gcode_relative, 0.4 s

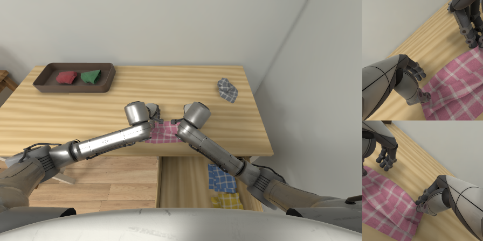R 547 -34 880, -1 0 -100, 100 6 -1, 0, tips 17 41 136, 27 54 136, 6 54 137, -11 52 132. L 563 133 862, -2 0 -100, -99 13 2, 43, tips 14 -21 134, 25 -81 136, 7 -80 136, -11 -81 132. Base. Head 0 56. Camera 126 1 1519, 56 0 -83, 0 -100 0

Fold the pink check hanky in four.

T2 G91 G1 X0.1 Y0.0 Z-17.5
